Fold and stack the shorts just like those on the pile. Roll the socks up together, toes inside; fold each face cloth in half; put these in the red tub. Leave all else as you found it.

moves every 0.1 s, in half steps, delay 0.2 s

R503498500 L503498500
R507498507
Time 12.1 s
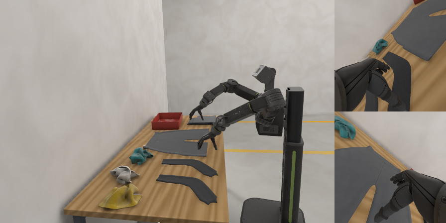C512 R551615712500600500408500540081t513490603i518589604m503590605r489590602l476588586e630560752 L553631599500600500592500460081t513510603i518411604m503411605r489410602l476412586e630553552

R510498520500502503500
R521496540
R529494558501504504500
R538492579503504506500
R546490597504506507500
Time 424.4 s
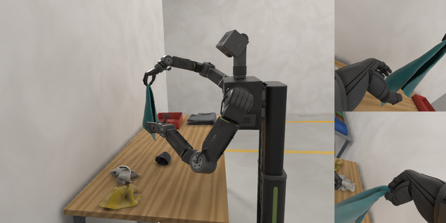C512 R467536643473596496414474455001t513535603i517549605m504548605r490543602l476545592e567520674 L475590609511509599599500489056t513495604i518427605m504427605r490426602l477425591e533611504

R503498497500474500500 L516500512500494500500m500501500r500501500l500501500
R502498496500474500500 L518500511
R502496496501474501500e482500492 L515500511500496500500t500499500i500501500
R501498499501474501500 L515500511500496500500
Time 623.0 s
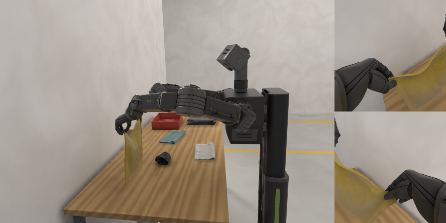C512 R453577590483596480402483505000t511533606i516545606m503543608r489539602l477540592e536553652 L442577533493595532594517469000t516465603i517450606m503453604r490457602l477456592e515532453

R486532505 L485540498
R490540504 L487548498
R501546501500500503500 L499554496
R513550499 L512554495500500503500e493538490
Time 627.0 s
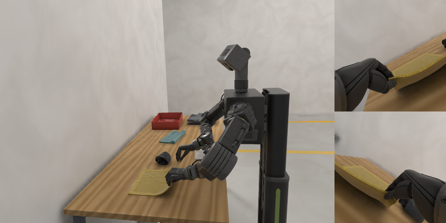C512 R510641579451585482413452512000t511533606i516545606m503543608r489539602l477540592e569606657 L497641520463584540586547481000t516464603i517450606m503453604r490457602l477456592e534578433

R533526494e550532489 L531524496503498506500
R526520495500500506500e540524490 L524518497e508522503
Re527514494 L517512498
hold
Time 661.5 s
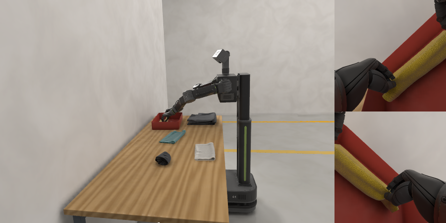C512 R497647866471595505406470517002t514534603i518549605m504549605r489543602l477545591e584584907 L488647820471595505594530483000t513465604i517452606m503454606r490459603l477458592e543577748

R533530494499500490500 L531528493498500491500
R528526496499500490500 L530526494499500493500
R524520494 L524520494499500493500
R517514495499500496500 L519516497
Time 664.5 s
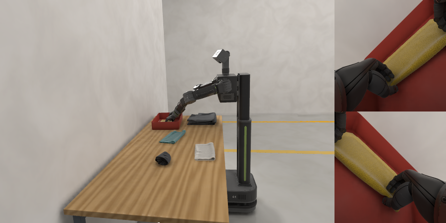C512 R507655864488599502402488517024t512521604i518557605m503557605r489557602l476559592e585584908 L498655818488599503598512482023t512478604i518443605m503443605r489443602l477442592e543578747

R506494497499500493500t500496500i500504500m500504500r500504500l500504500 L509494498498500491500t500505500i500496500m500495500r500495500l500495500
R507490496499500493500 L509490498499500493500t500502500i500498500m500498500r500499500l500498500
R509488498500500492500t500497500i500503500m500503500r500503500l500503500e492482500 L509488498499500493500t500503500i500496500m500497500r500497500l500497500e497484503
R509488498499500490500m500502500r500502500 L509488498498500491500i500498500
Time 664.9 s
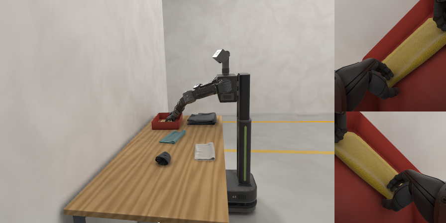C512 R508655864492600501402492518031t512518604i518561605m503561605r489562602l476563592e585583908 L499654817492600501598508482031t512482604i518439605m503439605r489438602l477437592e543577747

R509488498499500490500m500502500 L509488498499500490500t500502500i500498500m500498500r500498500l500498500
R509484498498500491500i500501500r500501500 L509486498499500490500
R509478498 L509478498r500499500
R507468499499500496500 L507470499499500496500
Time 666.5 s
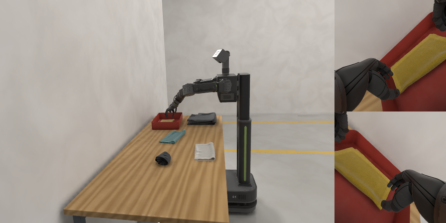C512 R510630863498600500402498518036t512516604i518564605m503564605r489564602l476565592e585569913 L502630817498600501598502482035t512485604i518437605m503436605r489436602l477434592e542560742

R504452499 L504452499
hold
R501488499500500500500
hold
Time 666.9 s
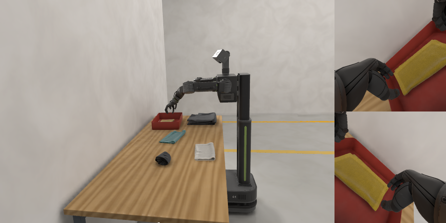C512 R511622863497600501402496518036t512516604i518564605m503564605r489564602l476565592e586566914 L502622817497600501598503482035t512485604i518437605m503436605r489436602l477434592e542556741

R501498499
hold
hold
B499505500
B499514499
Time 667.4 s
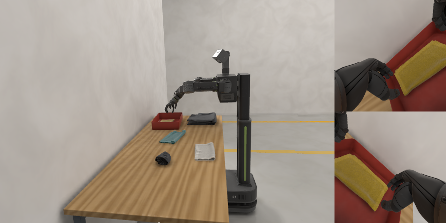C512 R510622863497600501402497518036t512516604i518564605m503564605r489564602l476565592e586566914 L502622817497600500598503482035t512485604i518437605m503436605r489436602l477434592e542556741

B498525498
B497535497
B495544497
B494552497
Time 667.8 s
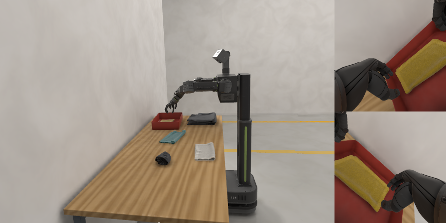C512 R510622857497600500402497518036t512516604i518564605m503564605r489564602l476565592e585566905 L502622811497600500598503482035t512485604i518437605m503436605r489436602l477434592e541556732

L503498497 B494558496
B494563495
B493566495
B493569495
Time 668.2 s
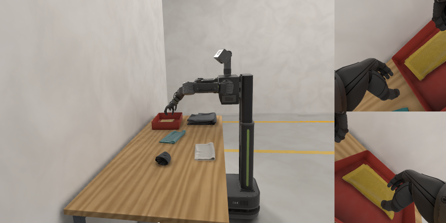C512 R509622835497600501402497519036t512516604i518564605m503564605r489564602l476565592e585565882 L500622789497600500598503481035t512485604i518437605m503436605r489436602l477434592e538556709

B493569495
B493568495
B493565496
B494561496
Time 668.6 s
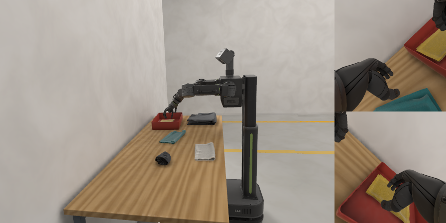C512 R507622808497600501402497521036t512516604i518564605m503564605r489564602l476565592e584566853 L497622762497600501598503479035t512485604i518437605m503436605r489436602l477434592e535556681

B495555496
B495548497
B496539497
B497530498
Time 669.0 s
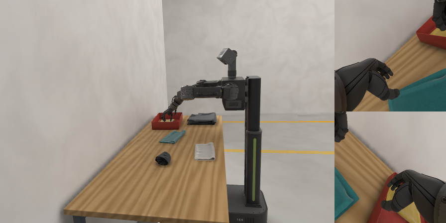C512 R505622784497600501402497522036t512516604i518564605m503564605r489564602l476565592e583566830 L495622738497600501598503478035t512485604i518437605m503436605r489436602l477434592e531556658

B498520498
B499510499
hold
hold
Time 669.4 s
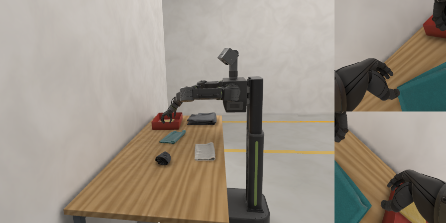C512 R504622773497600501403497522036t512516604i518564605m503564605r489564602l476565592e582566821 L493622727497600501597503478035t512485604i518437605m503436605r489436602l477434592e530556650

hold
hold
hold
R507502493 L505504493
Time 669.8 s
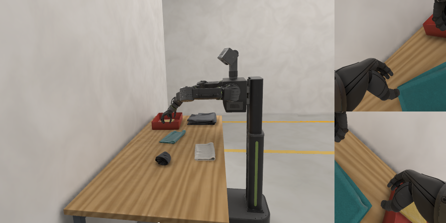C512 R504622774497600501403497522036t512516604i518564605m503564605r489564602l476565592e582566821 L493622728497600500597503477035t512485604i518437605m503436605r489436602l477434592e530556650

R513508491501502501500 L509508492501502501500
R522518485500506503500 L516518488501506501500
R531524480500508503500 L520524484501508504500
R539530472501510504500 L525530477501510504500
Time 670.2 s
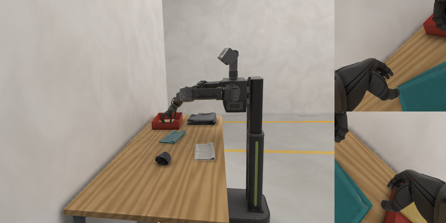C512 R505623773497600501403496523036t512516604i518564605m503564605r489564602l476565592e582566821 L494623727497600501597504477035t512485604i518437605m503436605r489436602l477434592e530556649

R545536466501510504500 L528536474501510504500
R548540464501512504500 L531540472501512504500
R551542464501512504500e488518487 L532542470501512504500
R552542463501512504500e482508484 L532544470503512506500
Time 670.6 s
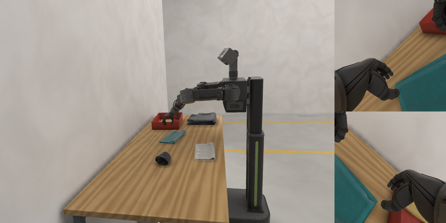C512 R511628769494600502404494528036t512516604i518564605m503564605r489564602l476565592e582570820 L497628724494600502596506472035t512485604i518437605m503436605r489436602l477434592e531560644

R551542464503512506500e477500481 L532544470503512506500
R548538467501510504500e474494478 L529540473503512503500
R544534471501510504500e473492476 L526534476503510503500
R533526477501508501500e475490479 L521526481501508501500
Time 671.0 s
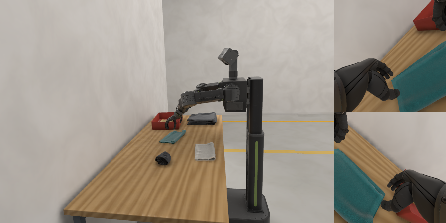C512 R518634763492600503406491534036t512516604i518564605m503564605r489564602l476565592e579571818 L502635719492600503594509466035t512485604i518437605m503436605r489436602l477434592e532564639

R528520483501506501500e480494481 L516520485500506503500
L512512492
L507506496
hold
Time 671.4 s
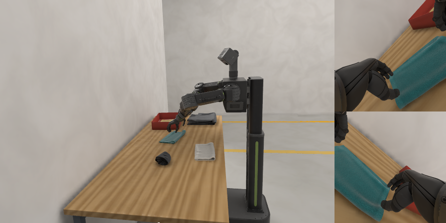C512 R523639760490599504408490538036t512516604i518564605m503564605r489564602l476565592e576570815 L505639716491599504592510462035t512485604i518437605m503436605r489436602l477434592e533566636

hold
hold
R504504499e493496493 L503502497
R506508497t500499500l501501500e492496491 L504506499
R509514498501502501500e490494493 L507512499501500501500
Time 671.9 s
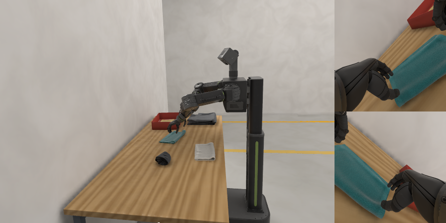C512 R524639759490599504408490538036t512516604i518564605m503564605r489564602l476565592e576570815 L505640716490599504592511461035t512485604i518437605m503436605r489436602l477434592e533566636

R510518496r500501500e488498487 L509518498t500501500i500499500m500499500l500499500
R511524498503502503500e489504488 L511524498
R513528496i500501500m500501500 L513528496503502503500r500499500
R513532496501500504500 L511532498
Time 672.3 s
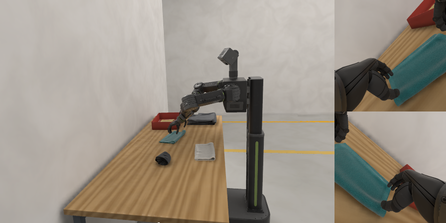C512 R525642759490599505409489539036t512515604i518564605m503564605r489564602l477566592e574569813 L506642716490599505592511462036t512485604i518436605m503436605r489436602l477434592e533568636

R511534498 L510534496501502504500e501520504
R509536498 L507534499
R507536499500502503500 L507536499
R504536499 L506536500
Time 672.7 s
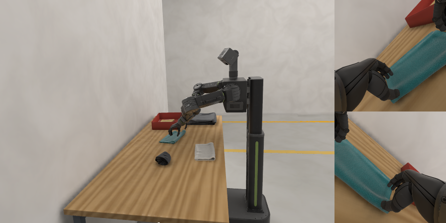C512 R526647759488599505409487539037t512515604i518565605m503565605r489565602l477566592e574573812 L508647716488599505591513461037t512485604i518436605m503435605r489435602l477434592e533572636

R503536500 L503536500
R501532499 L501534499
R501528499e496514490 L501528499
R501522499e495508491 L501522499
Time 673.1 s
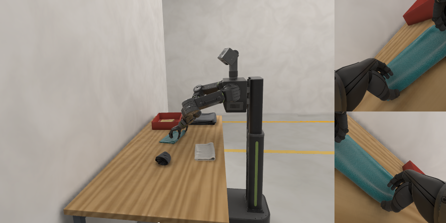C512 R527653759487599505409486540037t512515604i518565605m503565605r489565602l477566592e574577811 L508653716488599505591513461037t512485604i518436605m503435605r489435602l477434592e534576638

R503518500 L501516499
L503510500
hold
hold
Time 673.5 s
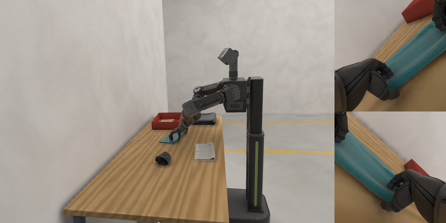C512 R527656758487599505409486540037t512515604i518565605m503565605r489565602l477566592e573578810 L508656716488599505591513461037t512485604i518436605m503435605r489435602l477434592e534578638

hold
hold
hold
hold
L501498501
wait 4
L501500499
